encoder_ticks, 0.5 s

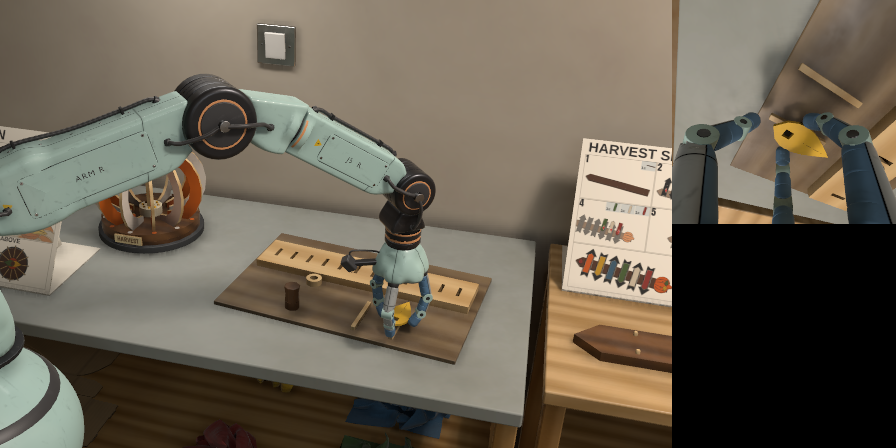R joints 50 64 55 5 57 -47, 417 -519 43, 1 0 -100, 99 -10 1, 51, tips 0 -39 147, 30 16 149, -25 12 151. Torso joints 307. Base. Camera -774 -700 831, 86 22 -45, 26 -97 3
2621,2771,2677,2109,2699,1513,51,0,-39,147,30,16,149,-25,12,151,307,0,0,2048

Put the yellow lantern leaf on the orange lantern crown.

2612,2751,2695,2102,2703,1539,47,0,-39,146,27,16,148,-22,11,152,307,0,0,2048
